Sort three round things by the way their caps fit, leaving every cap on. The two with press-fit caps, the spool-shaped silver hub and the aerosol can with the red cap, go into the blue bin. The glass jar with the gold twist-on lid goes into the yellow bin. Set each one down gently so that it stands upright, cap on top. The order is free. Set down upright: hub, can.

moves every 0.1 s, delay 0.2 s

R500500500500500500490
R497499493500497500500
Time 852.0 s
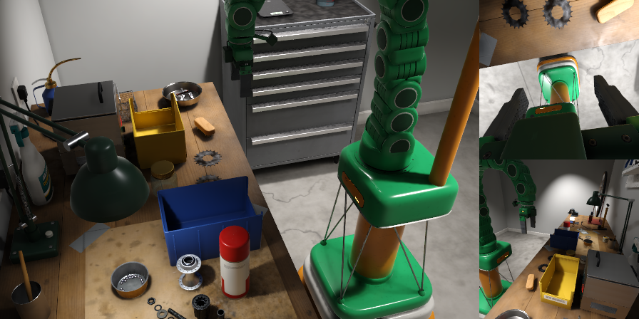C537 R501662550500600500476500597094e563571559

R495500482500493501500
R491501469500489501500
R488501458500486501500
R486502451499483501500
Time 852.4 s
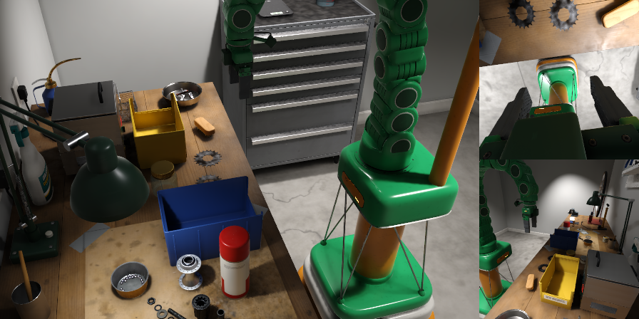C537 R498662540499600500465500594084e561572555

R486503449499482501500
R486503449499482501500
R486503448499482501500
R486504449499482501500
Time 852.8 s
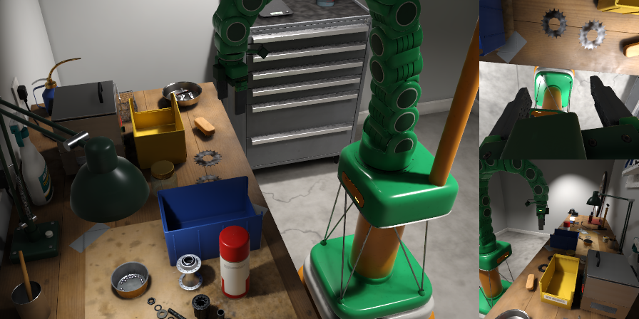C537 R493663521498600499444500583084e554574543

R487506449499482501500
R487506449499482501500
R486507449499481501500
R487509450498481500500
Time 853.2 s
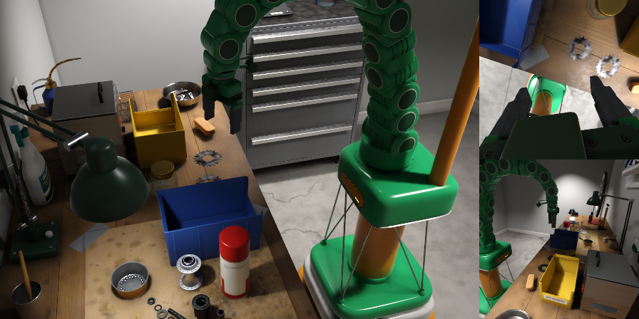C537 R487665499497600498424499565084e546578529

R487509451498482500500
R487511451499482501500
R487513450499482501500
R487512450498482501500
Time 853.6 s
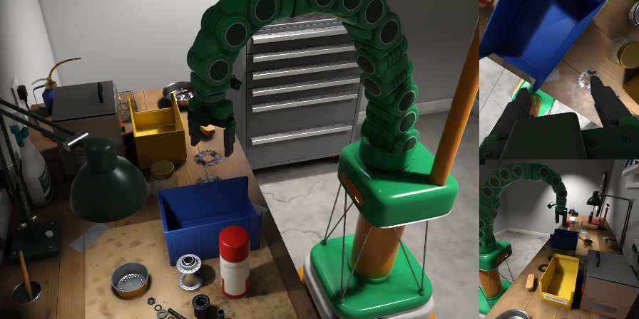C537 R480669475498600496408500539084e538585514

R488515451498482500500
R488516451498481501500
R488520452499482500500
R488519453498483500500
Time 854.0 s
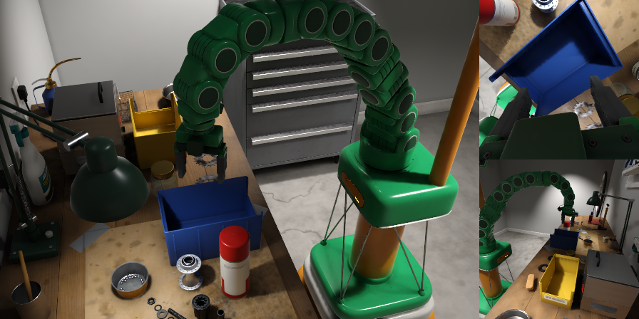C537 R475675454499600494401500513084e530595498

R489525454498483500500
R490528458499484501500
R491532462499486501500
R493534471499490500500
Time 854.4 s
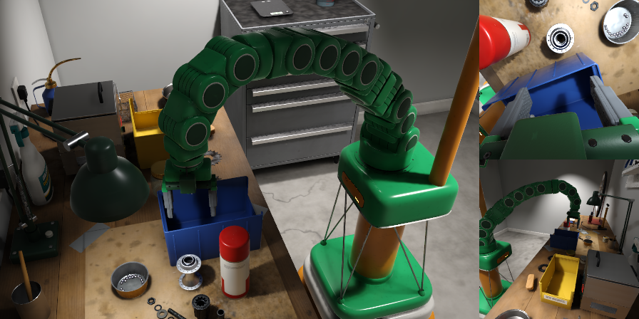C537 R471685434501600493401500489084e523609483

R496533483499494500500
R498524492499497500500
R499511497
hold
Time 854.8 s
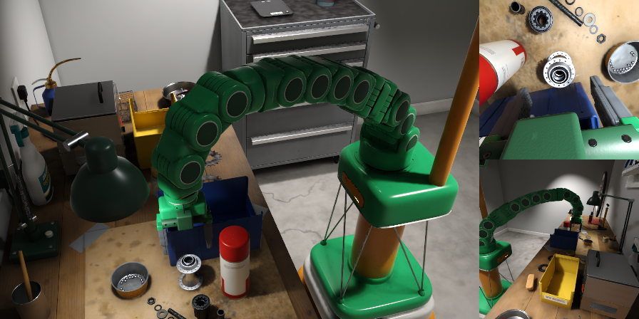C537 R469698427502600492402501480084e519620476

hold
R500501500
R500510498
R501519496
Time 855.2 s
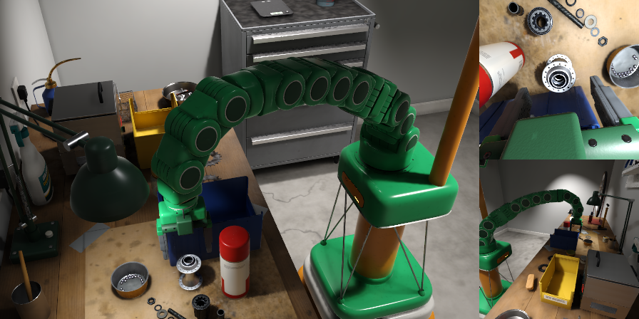C537 R469698427502600492402500480084e519620476

R501526496
R501528498
R501524499
R501517498
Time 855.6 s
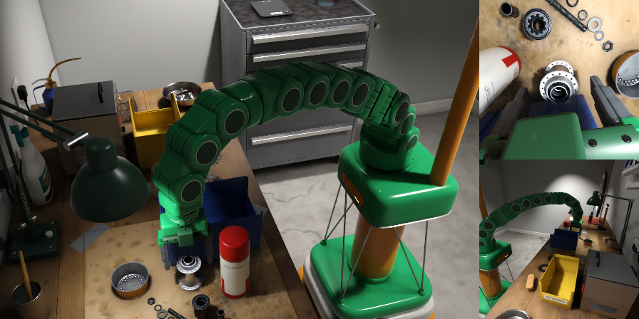C537 R469709426502600492402501481084e518625474

R500508499
R500502500
R500499500500500500462
hold
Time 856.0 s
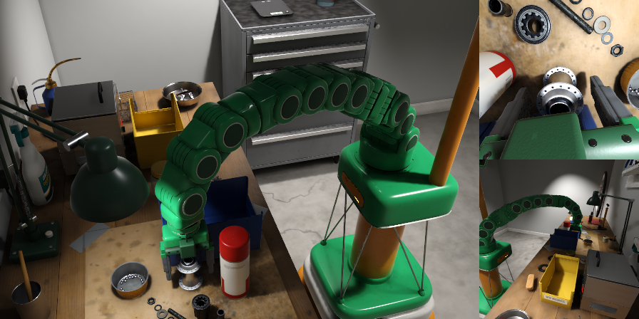C537 R469713425502600492402500481082e517627473

hold
hold
hold
hold
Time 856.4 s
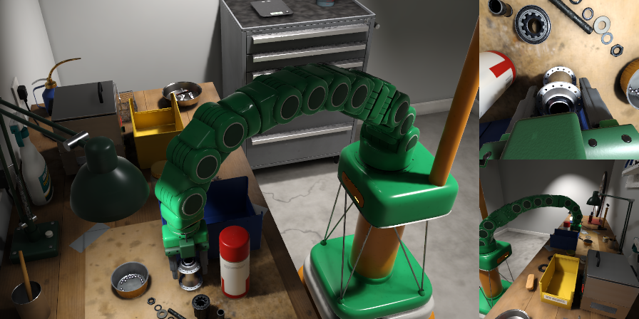C537 R469713425502600492402500481056e517627473

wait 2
R501487502
R503472503500501500500
R504458504500502500500
R505450504500502500500
R506446505500502500500
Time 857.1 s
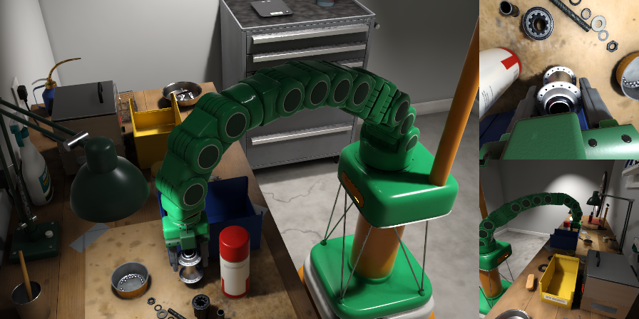C537 R471702426502600492402500482056e519621475

R507445507500502500500
R507445508500503500500
R509446511500503500500
R515459519501504499500
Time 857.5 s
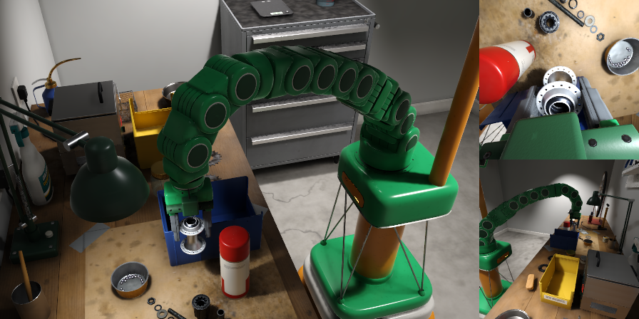C537 R473679429500600491401499485056e524609479

R518470526500506499500
R519482530500508499500
R519493534500510500500
R520504537501512500500
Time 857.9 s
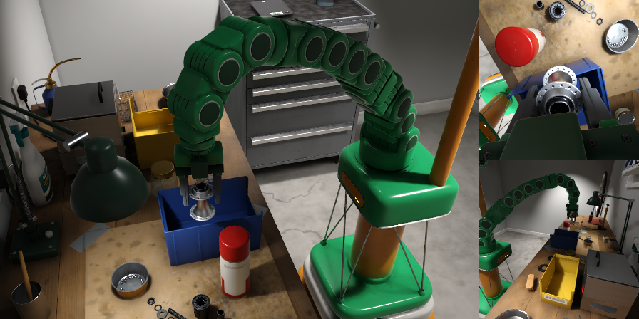C537 R480665439500600491400500494056e532596488

R517513538501514500500
R514522539500517499500
R511526535500516499500
R508522528500513500500
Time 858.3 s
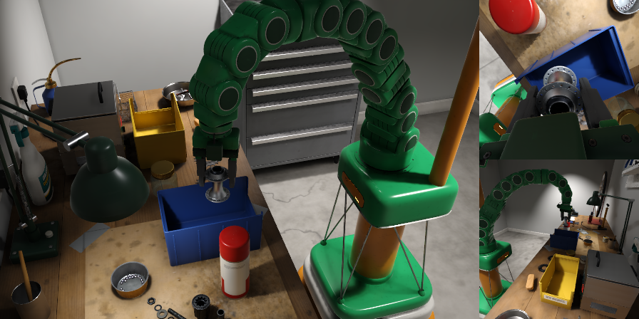C537 R488671455499600491401500515056e540588501

R504514517501508500500
hold
R500499501
hold
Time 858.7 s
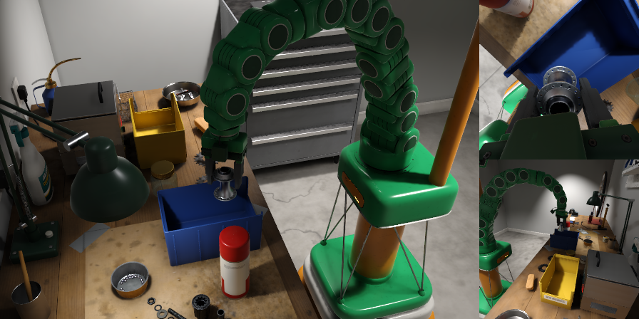C537 R490678463498600492404500528056e542588506

hold
R500508500
R500521501e494509502
R500536502
R501547501
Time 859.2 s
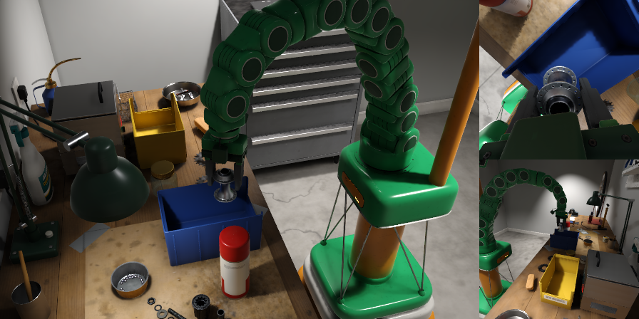C537 R490682463498600492404500528056e541590506

R500548501
R501543500
R501535500
R501526501
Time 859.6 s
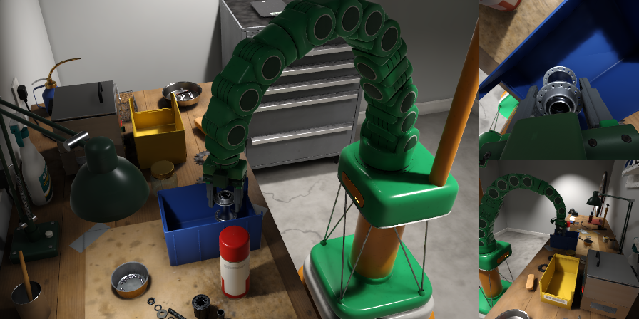C537 R490704464498600492404500527056e536599504

R499515500
R500508500
R500504500
R500503500
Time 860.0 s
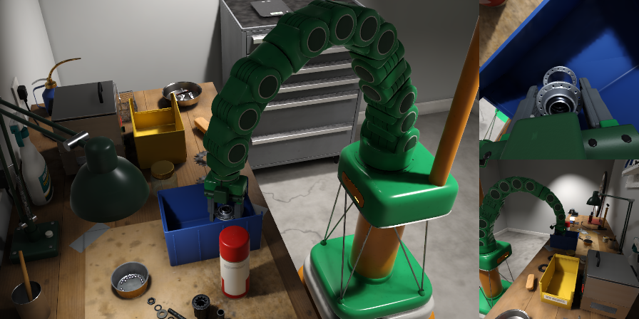C537 R490711464498600492404500527056e534603502

hold
R501500501
hold
hold
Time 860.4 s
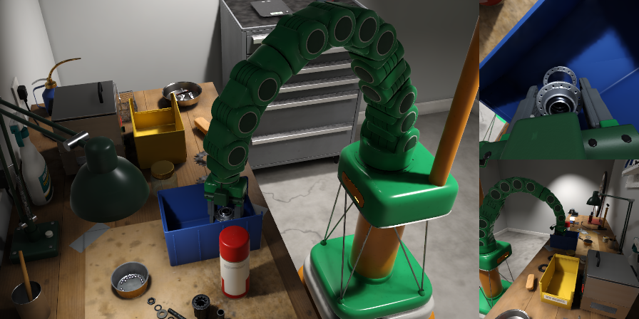C537 R490711464498600492404500528056e533603502

hold
R500501500
R500503500
R500504500
R500499500
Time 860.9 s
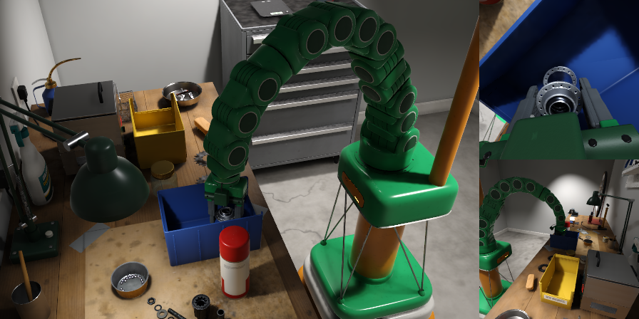C537 R490712464498600492404500527056e533604502

hold
hold
hold
hold
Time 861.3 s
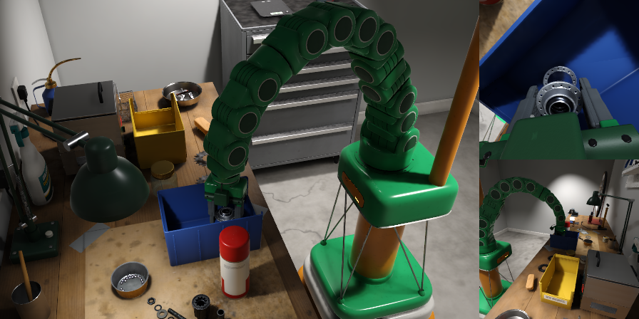C537 R490712464498600492404500527056e533604502

hold
R500500500500500500519
hold
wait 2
R500498500
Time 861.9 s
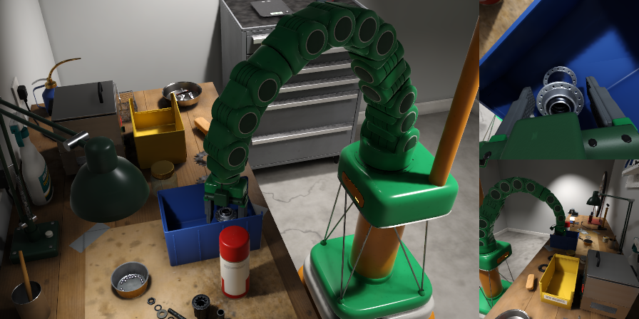C537 R490712464498600492404500527075e533604502

R500488500
R500475500
R500460500
R500451498500501500500
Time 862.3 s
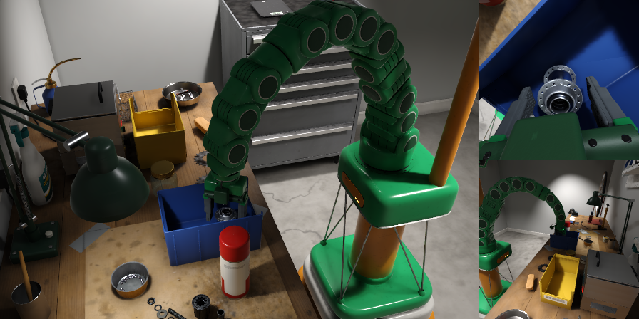C537 R490707464498600492404500527075e535601503

R500447493500502500500
R501448488500503500516
R502451478500505500500
R503457467500507499500
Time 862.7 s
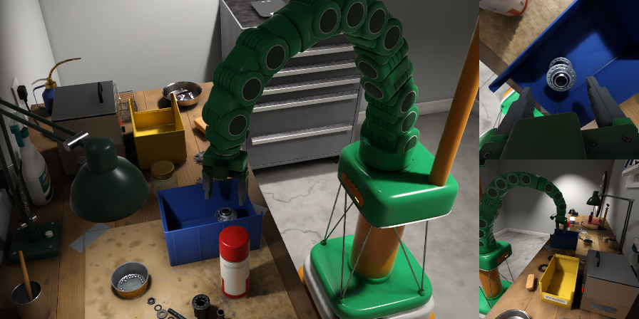C537 R490685461497600492405499530080e541591504

R505469457500509499500
R508481450500510500500
R509492447500510500500
R510501447500509500500
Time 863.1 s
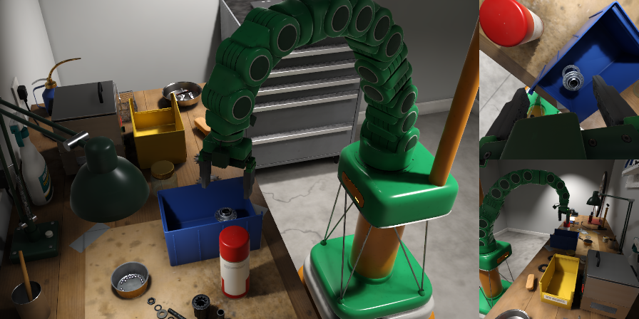C537 R492670445496600492409500542091e544589493

R509509453500508500500
R508510463499507500500
R505508478
R502504492
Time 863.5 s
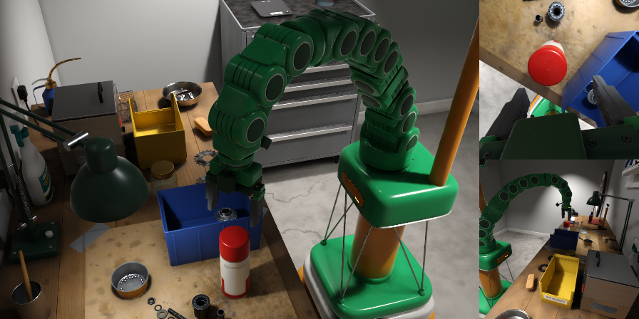C537 R496672425495600493415499552091e545596478

hold
hold
R499510499
R498521498
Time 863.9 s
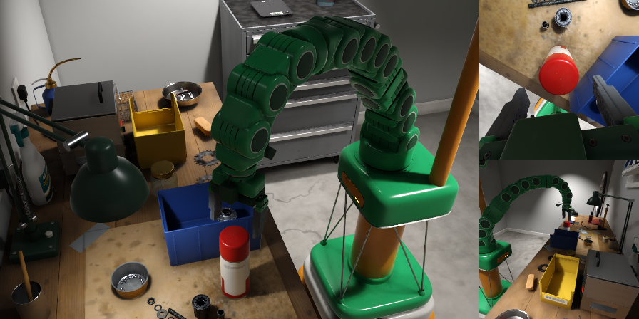C537 R497673423495600493415500553091e545596477

R498533498
R498538498
R498537497
R499531497
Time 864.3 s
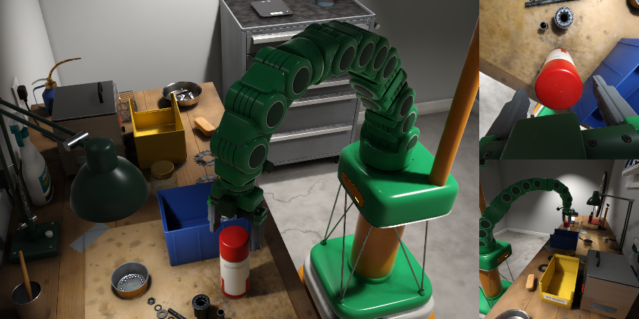C537 R496688422496600493415500553091e543602475

R499525498
R500518500
R499509500
hold
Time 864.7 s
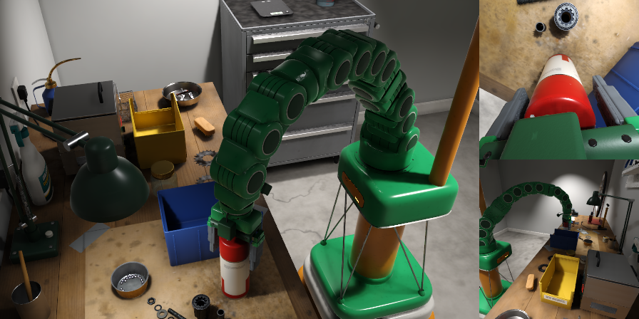C537 R495698421496600493415500553091e541607473

hold
R500499499500500500470
hold
hold
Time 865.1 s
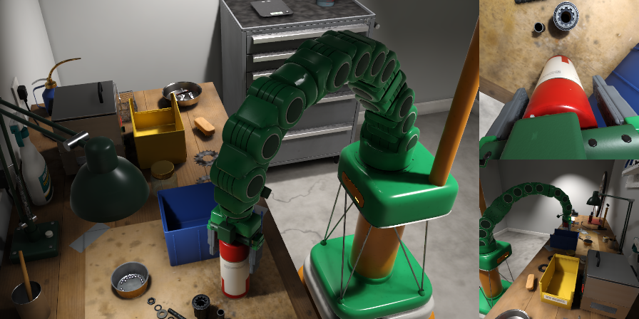C537 R495698421495600493415500553091e541607472

hold
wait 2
R500500501500500500493
hold
hold
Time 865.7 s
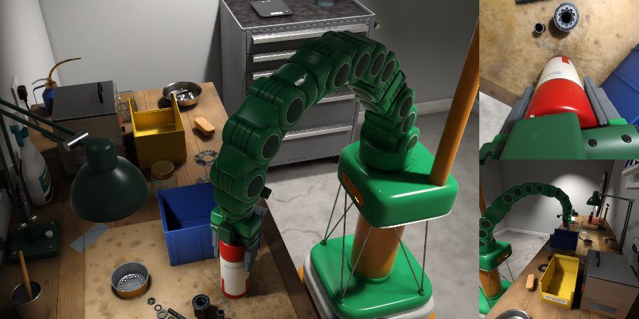C537 R495698421496600493415500553067e541607472

R500500500
hold
R500494500
R500484500
R500470500
R499458502
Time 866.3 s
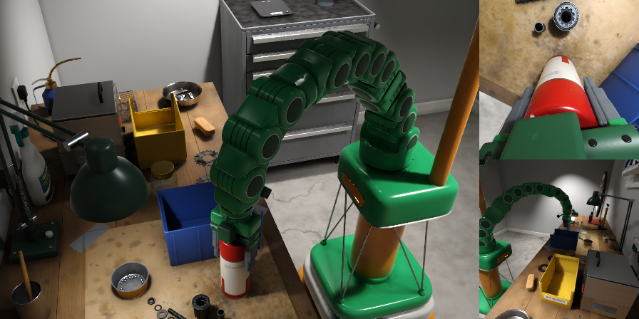C537 R495696421496600493415500553067e541606473

R498453505
R494451507500499500500
R491453513500498500500
R486455520500498500500
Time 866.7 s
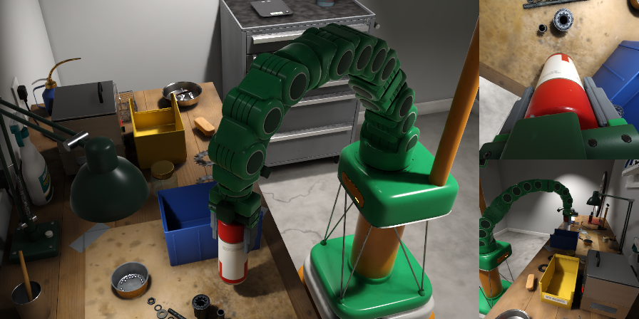C537 R494679422495600493415500553067e542599476

R481460526500498500500
R478468531500497500500
R476477536500497500500
R475489541500497500500
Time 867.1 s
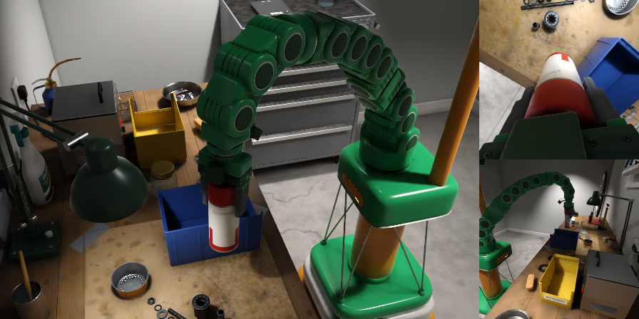C537 R488661431495600492413500550067e538593484

R475500541500497500500
R476509539
R479514535501498500500
R483513530501498500500
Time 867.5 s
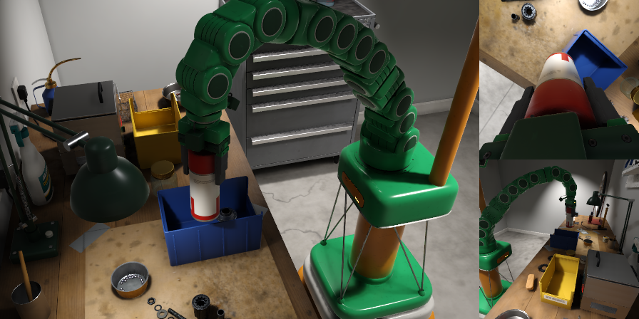C537 R476659450496600492411500546067e532591495

R489509519
R495504509
hold
R500499500
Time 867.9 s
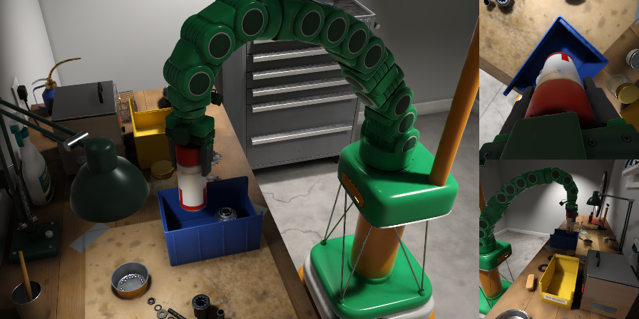C537 R471663459496600493410500544067e529592501

hold
R500506500
R500517500
R500531500
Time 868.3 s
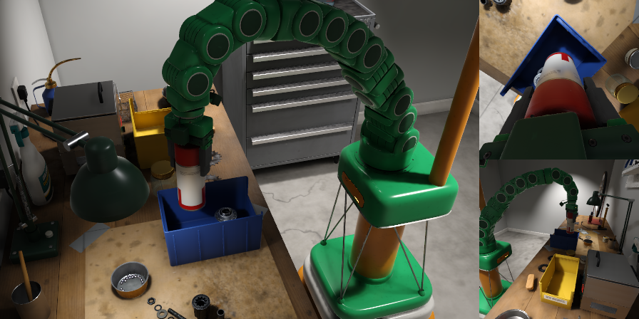C537 R471664459496600493410500544067e529592501

R500543500
R501548501
R501544501
R501537500
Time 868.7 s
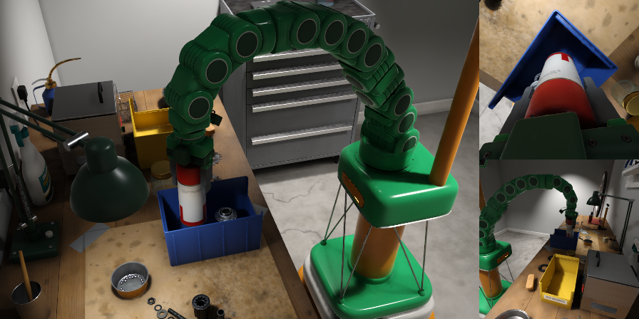C537 R471684459496600493410500544067e527598500

R500527500
R500518500
R500511500
R500505500
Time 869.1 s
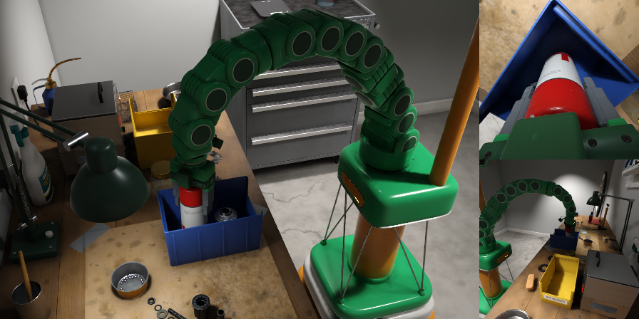C537 R471696459496600493410500544066e525603498

R501503500
hold
hold
R500503501
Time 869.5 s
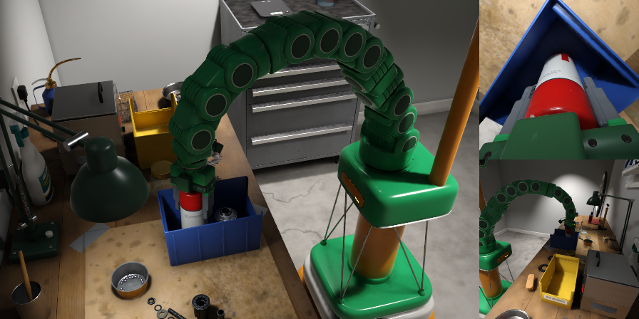C537 R471696459496600493410499544066e525604498

hold
hold
R500499500
hold
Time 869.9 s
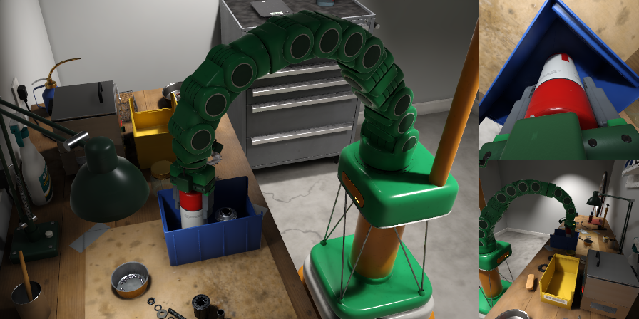C537 R471696459496600493410500544066e525604498

hold
hold
R500500500500500500520
hold
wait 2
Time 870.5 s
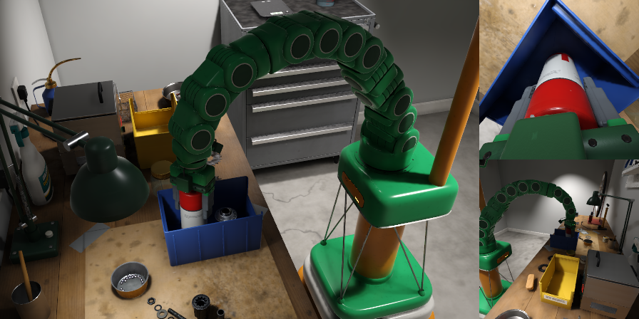C537 R471696459496600493410500544086e525604498

R501495500
R501485500
R500472500
R500458500
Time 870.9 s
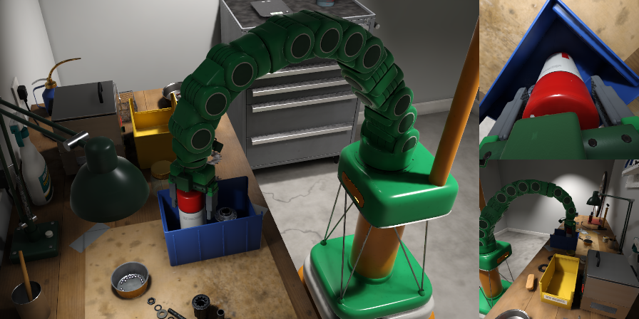C537 R471693459496600493410500544086e526602498

R500449501500501500500
R498444503500502500500
R495451512501504499508
R488464528501507499500
